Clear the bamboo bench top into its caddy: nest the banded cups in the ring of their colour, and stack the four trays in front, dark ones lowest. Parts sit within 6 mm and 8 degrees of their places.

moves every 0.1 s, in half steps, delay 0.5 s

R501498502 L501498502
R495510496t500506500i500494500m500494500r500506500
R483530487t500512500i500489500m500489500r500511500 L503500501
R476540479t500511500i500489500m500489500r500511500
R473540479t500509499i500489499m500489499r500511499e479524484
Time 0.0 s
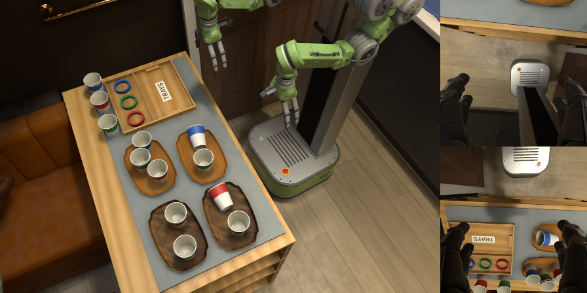C559 R488744501500600500548500412126t518426647i518574647m482574647r482426647e543709547 L549754444500600500452500588126t518574647i518426647m482426647r482574647e614716478

R482530485t500506500i500489500m500489500r500511500
Rt500505500i500490500m500490500r500510500
R501500502t500506500i500495500m500495500r500505500
Rt500507500i500496500m500496500r500504500
Rt500500501i500493500m500493500r500507500
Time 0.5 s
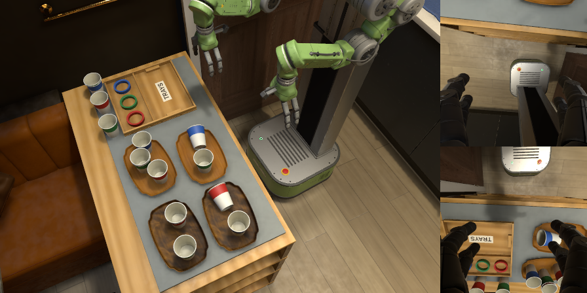C559 R484750498501600500548500412109t518438647i518562647m482562647r482438647e539713545 L549754444500600500452500588126t518574647i518426647m482426647r482574647e614716478

Rt500510501i500476499m500476499r500524499
Rt500501500i500501500m500501500r500499500
Rt500502499i500506500m500506500r500494500 B500500501
B500500508
B499500520
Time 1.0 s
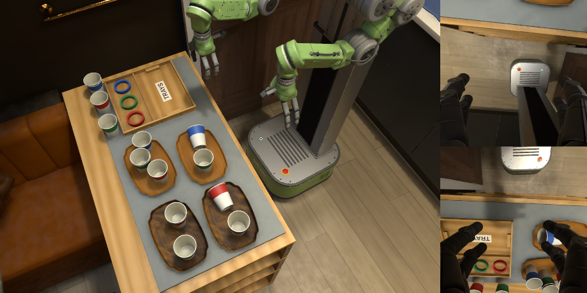C559 R482753496500600500548500412088t518448647i518551647m482551647r482449647e538715543 L549754444500600500452500588126t518574647i518426647m482426647r482574647e614716478

B499499533
B498499544
B498499555
B498499564
B498499570
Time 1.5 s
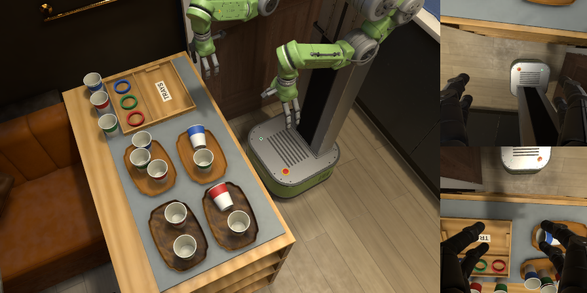C559 R482753494500600500549500413083t518450647i518549647m482549647r482451647e537715543 L550754443500600500451500587126t518574647i518426647m482426647r482574647e614716478

B498499574
B498499575
B497498574
B497499570
L500498504 B498499565
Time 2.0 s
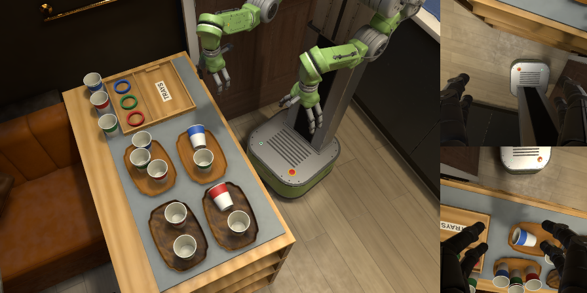C559 R492753473500600500565500424084t518450647i518550647m482550647r482450647e536715532 L568754436500600500435500576126t518574647i518426647m482426647r482574647e623716482

B498499557
B498499547
B499499535
B500499523
B500500510
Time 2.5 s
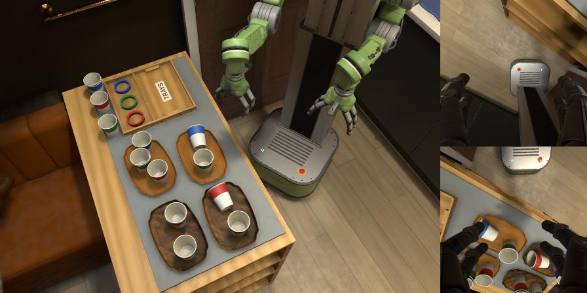C559 R511753447500600500584500445084t518450647i518550647m482550647r482450647e538715516 L595754432500600500416500555126t518574647i518426647m482426647r482574647e635716492

hold
hold
hold
hold
R501506502e499506498 L501506502e499506498
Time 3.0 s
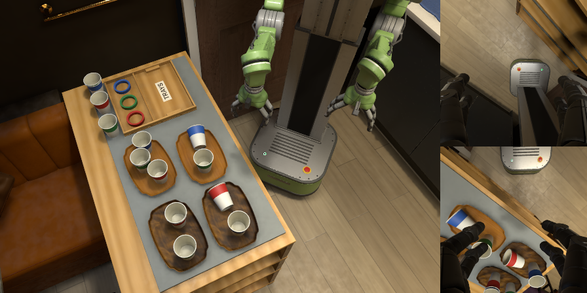C559 R524753436500600500590500457084t518450647i518550647m482550647r482450647e541715507 L609754433500600500409500542126t518574647i518426647m482426647r482574647e640716499

R501518502e499518498 L501518502e499518498
R501530502e500532500 L501530502e500532500
R501540502e500542500 L499542503e500542500
R499552503e500550500 L499552503e500550500
R499554503e500552500 L501552502e500552500
R501548502e500550500 L501548502e500550500
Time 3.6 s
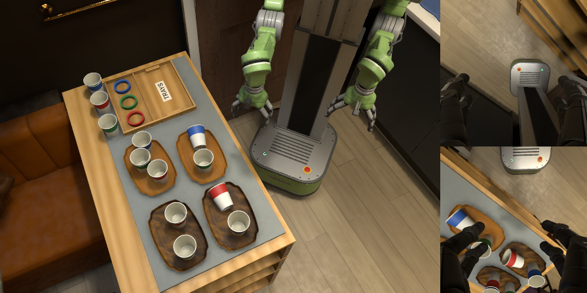C559 R524754436500600500590500457084t518450647i518550647m482550647r482450647e541716507 L609755433500600500410500543126t518574647i518426647m482426647r482574647e641716499

R501542502e500544500 L501542502e500544500
R501540502e500540500 L501540502e500540500
R501538502e500540500 L501538502e500540500
R501540502e499542498 L501540502e500542500
R499540503e499542498 L501542502e500542500
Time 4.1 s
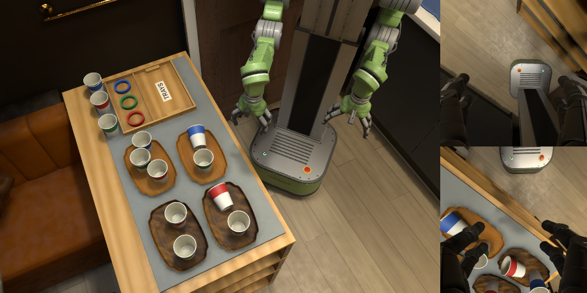C559 R523766436500600500590500457084t518450647i518550647m482550647r482450647e541727507 L608767433500600500409500543126t518574647i518426647m482426647r482574647e641728499

R499540503e500540500 L499542503e500542500
R501538502e500540500 L499538503e500540500
R501534502e499536498 L501534502e499536498
R501524502e500530496 L501524502e501530497
R501510502e500516496 L501512502e500516496
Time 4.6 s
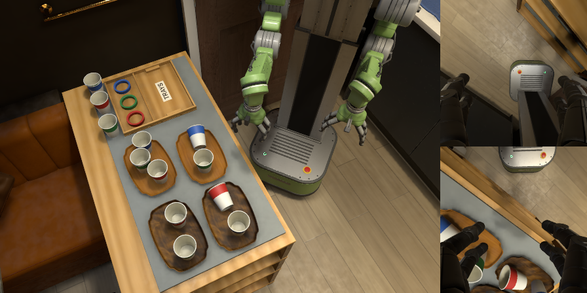C559 R524778436500600500590500457084t518450647i518550647m482550647r482450647e541739507 L609779433500600500410500543126t518574647i518426647m482426647r482574647e641740499

Re499504498
hold
hold
hold
R480498509496492500500
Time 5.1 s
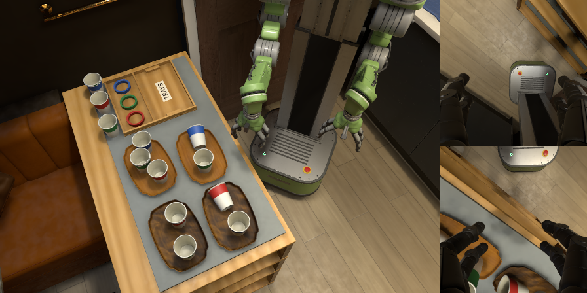C559 R524788436500600500590500457084t518450647i518550647m482550647r482450647e541749507 L609788433500600500410500543126t518574647i518426647m482426647r482574647e641750499

R457496518492484498500
R437496528489478497500 L499498503
R425494535486474499500
R420494538484472500500
R419494536484470500500
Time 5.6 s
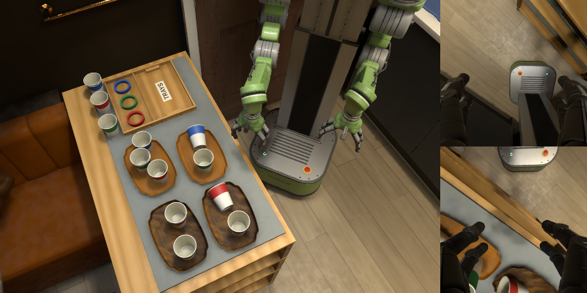C559 R523788436500600500591500458084t518450647i518550647m482550647r482450647e541750507 L609789433500600500410500543126t518574647i518426647m482426647r482574647e641751499

R418494535485470502500
R421494535485472502500
R421494535485472502500
R419496536484472505500
R419498536482472506500
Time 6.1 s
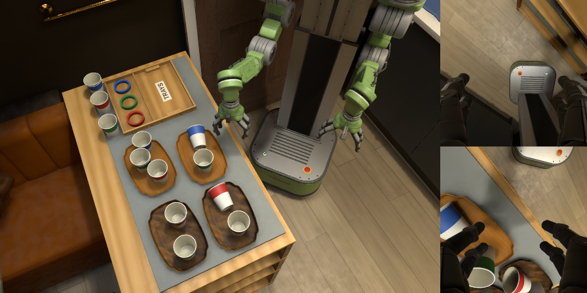C559 R504786443503599487598494481084t518450647i518550647m482550647r482450647e538752514 L608789433500600500410500543126t518574647i518426647m482426647r482574647e641751499

R423502534482472506500
R437510528487476505500
R457514521490484506500
R478510511493492504500
L503500501
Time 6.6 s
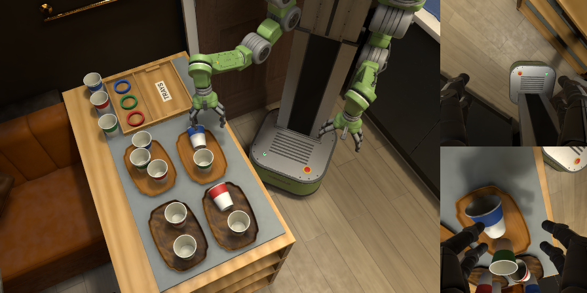C559 R482785452507596474599495509084t518450647i518550647m482550647r482450647e531752517 L608789433500600500410500543126t518574647i518426647m482426647r482574647e641751499

hold
R504498502
R503502501
R503520493
R507540484499502498500
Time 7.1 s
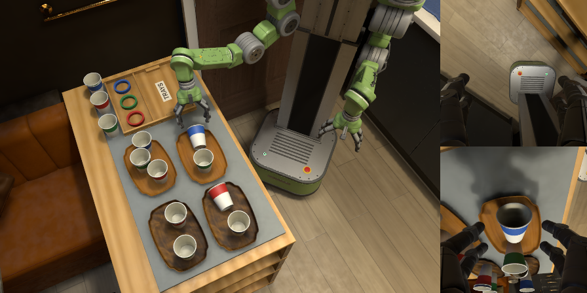C559 R469788457509593465597500525084t518450647i518550647m482550647r482450647e525753519 L608789433500600500410500543126t518574647i518426647m482426647r482574647e641751499

R508554479
R509560476t500503500i500498500m500498500r500502500
R509550480t500505500i500497500m500497500r500503500
R509534488
R504516495t500500499i500499500m500499500r500501500
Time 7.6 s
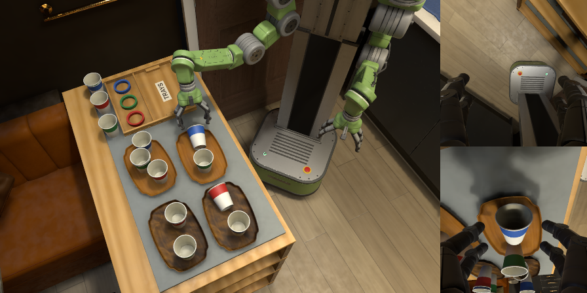C559 R470791456509593466597500525084t518450647i518550647m482550647r482450647e526754519 L608789433500600500410500543126t518574647i518426647m482426647r482574647e641751499

R502504499t500501500i500497500m500497500r500503500
Rt500498500i500500499m500500499r500500499
Rt500501501i500496500m500496500r500504500
Rt500501500i500498500m500498500r500502500
Rt500504500i500495500m500495500r500505500
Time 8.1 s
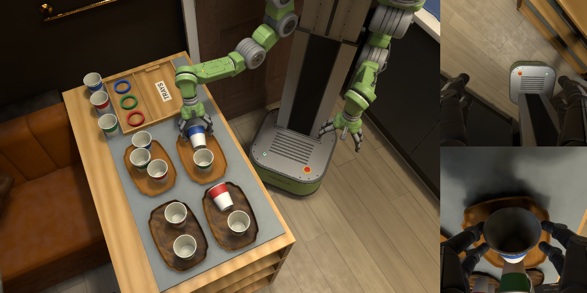C559 R472804451510593465597499524078t518454647i518548647m482548647r482452647e527759518 L608789433500600500410500543126t518574647i518426647m482426647r482574647e641751499

Rt500504500i500495500m500495500r500505500
Rt500505500i500495500m500495500r500505500
Rt500505500i500495500m500495500r500505500
Rt500505500i500495500m500495500r500505500
Rt500505500i500499500m500495500r500505500
Rt500499500m500495500r500505500
Rm500495500r500505500
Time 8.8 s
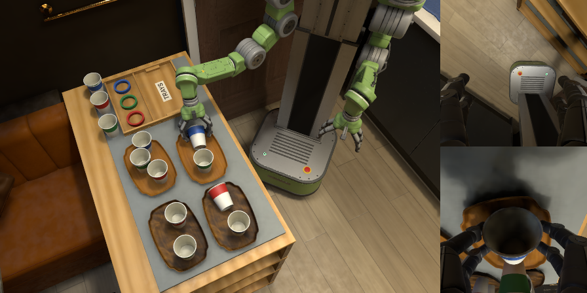C559 R472804451509593465597500524070t518456647i518542646m482542646r482458646e527759518 L608789433500600500410500543126t518574647i518426647m482426647r482574647e641751499

Rt500501500i500499500m500499500r500501500
Rt500504500i500496500m500497500r500503500
hold
Rr500504499
Rm500496499
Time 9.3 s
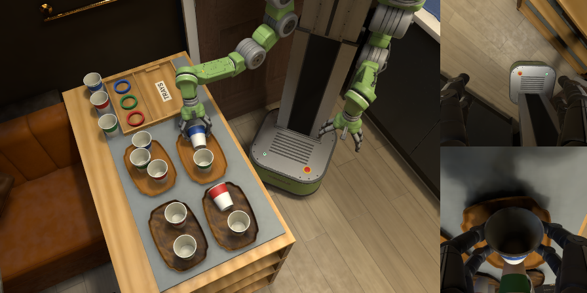C559 R472804451509593465597500524064t518460647i518540647m482536647r482464647e527759518 L608789433500600500410500543126t518574647i518426647m482426647r482574647e641751499

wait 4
R502496503
hold
hold
hold
R501478502502500503500m500498500
